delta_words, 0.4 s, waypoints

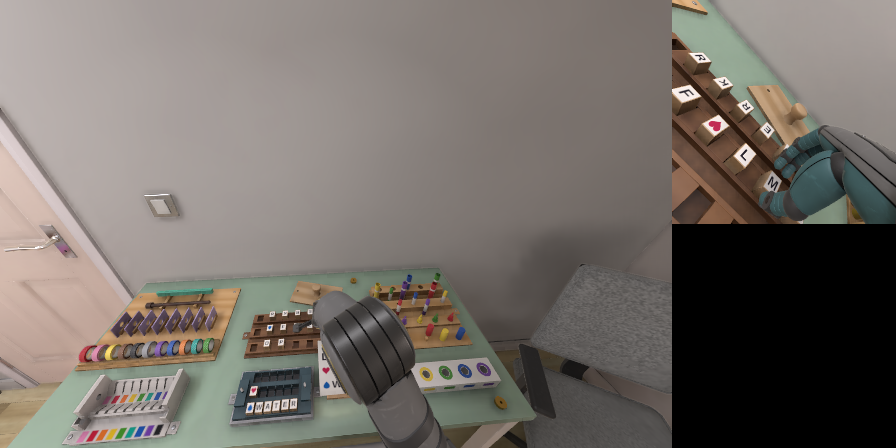R -46 672 455, 0 100 0, -7 0 100, 27, tips 13 19 105, 18 59 105, 4 59 105. Base. Camera 723, 0 53 85, 100 0 0

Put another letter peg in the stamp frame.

R right 1 down 13 away 2 tipaway 0 open 1t500500500i500500500m500500500 B500500500
